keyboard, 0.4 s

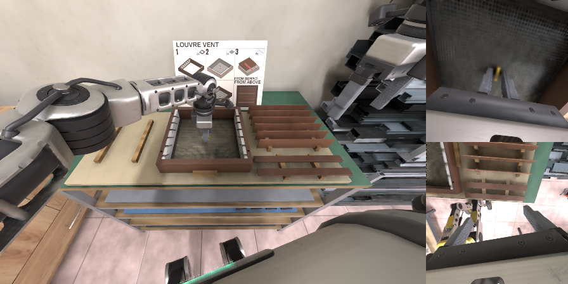R 301 172 248, 0 100 0, 96 0 30, 110. L -28 405 387, 0 100 0, 1 0 -100, 20. Base. Head -17 49. Camera 440, 0 75 66, 100 0 0

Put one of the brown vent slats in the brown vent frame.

L> a4 r56 s1 q1
